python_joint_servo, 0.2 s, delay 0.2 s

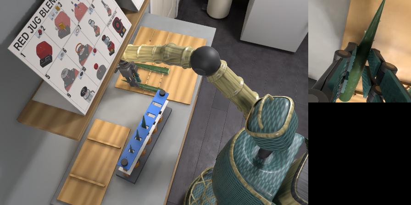R joints 140 -14 2 80 7 -76 166, 789 -72 911, -27 -10 -96, 35 -94 0, 21. Torso joints 432. Base. Camera 145 605 2223, 31 -41 -86, -80 -60 0
arm.servo_j([2.446, -0.252, 0.026, 1.392, 0.124, -1.326, 2.890])
arm.gripper.move(0.021)
torso.move(0.432)
base.move(0.000, 0.000, 0.000)

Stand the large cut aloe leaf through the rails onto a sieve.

arm.servo_j([2.628, -0.198, 0.074, 1.608, 0.166, -1.014, 2.853])
arm.gripper.move(0.020)
